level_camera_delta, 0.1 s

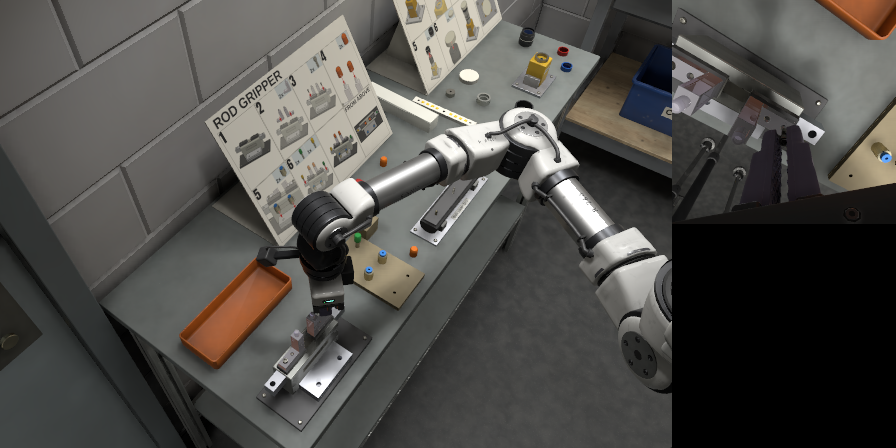R -17 849 499, 0 100 0, -15 0 99, 7. Base. Camera 1854, 0 78 62, 100 0 0

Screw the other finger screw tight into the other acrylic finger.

R500504499500500500493 B500500500
